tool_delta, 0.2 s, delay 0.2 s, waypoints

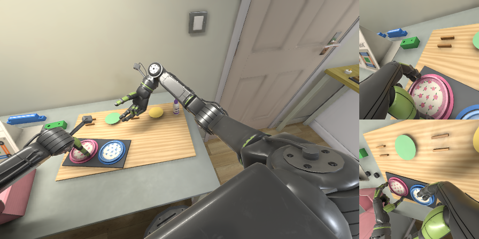R -241 420 391, -64 0 -77, -13 99 11, 86, tips 15 -4 124, 24 97 126, 6 98 125, -10 40 66, -21 39 60. L -426 538 284, 3 100 6, 85 1 -52, 83, tips 15 3 124, 24 -96 126, 6 -96 126, -10 -40 66, -21 -39 59. Base. Camera 589, 0 77 64, 100 0 0

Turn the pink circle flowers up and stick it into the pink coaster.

R500500500500501500501t500500500i500500500m500500500r500500500l500500500 L501528495484494500499t500499500i500501500m500500500r500500499l500500499 B500500500
